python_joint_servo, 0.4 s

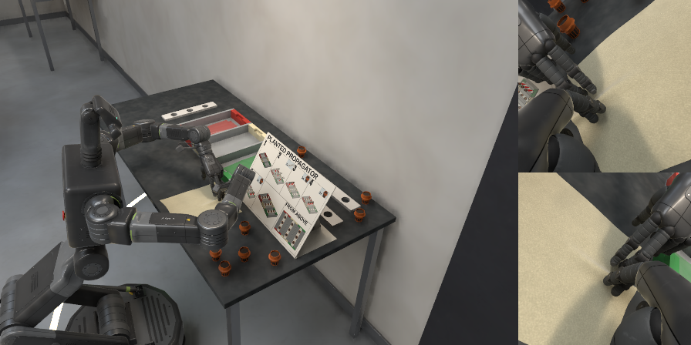R joints 98 27 -91 83 115 -64 -52, 512 -22 26, 1 -4 -100, -20 98 -4, 96, tips 15 -12 123, 24 106 124, 6 101 126, -10 40 66, -21 39 60. L joints 75 47 -62 105 91 -72 -26, 480 131 25, -1 4 -100, -20 98 4, 96, tips 15 12 123, 24 -106 124, 7 -101 126, -10 -40 66, -21 -39 59. Torso joints 179. Base. Camera 134 -1307 1157, 30 75 -59, 93 -36 1
right.servo_j([1.703, 0.473, -1.586, 1.455, 2.001, -1.124, -0.902])
right.gripper.move(0.096)
right.move_thumb(0.015, -0.012, 0.123)
right.move_index(0.024, 0.106, 0.124)
right.move_middle(0.006, 0.101, 0.126)
right.move_ring(-0.010, 0.040, 0.066)
right.move_little(-0.021, 0.039, 0.060)
left.servo_j([1.317, 0.818, -1.084, 1.837, 1.591, -1.258, -0.454])
left.gripper.move(0.096)
left.move_thumb(0.015, 0.012, 0.123)
left.move_index(0.024, -0.106, 0.124)
left.move_middle(0.007, -0.101, 0.126)
left.move_ring(-0.010, -0.040, 0.066)
left.move_little(-0.021, -0.039, 0.059)
torso.move(0.179)
base.move(0.000, 0.000, 0.000)

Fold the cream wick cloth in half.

right.servo_j([1.720, 0.518, -1.574, 1.549, 1.997, -1.133, -0.863])
right.move_index(0.024, 0.106, 0.125)
right.move_middle(0.006, 0.106, 0.125)
right.move_little(-0.021, 0.039, 0.059)
left.servo_j([1.321, 0.855, -1.068, 1.928, 1.596, -1.269, -0.391])
left.move_middle(0.006, -0.106, 0.125)
left.move_little(-0.022, -0.039, 0.060)
